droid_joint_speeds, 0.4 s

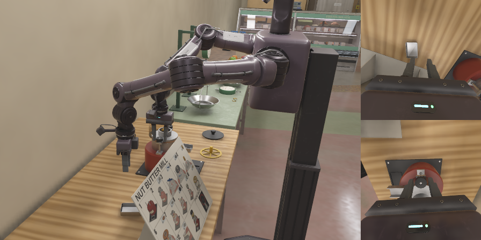R joints 100 -10 -125 70 -58 21 -100, 495 72 185, 0 0 -100, 100 6 0, 38. L joints 95 45 -118 78 -66 8 -41, 542 319 173, 0 0 -100, 25 -97 0, 30. Torso joints 819. Base. Camera 98 1282 780, 23 -90 -37, -97 -26 3

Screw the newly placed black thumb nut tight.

[-0.01, 0.00, 0.01, 0.00, -0.01, -0.01, 0.04, 0.83, 0.00, 0.00, 0.00, 0.00, 0.00, 0.00, 0.00, 0.72, 0.000, 0.000, 0.000, 0.000]
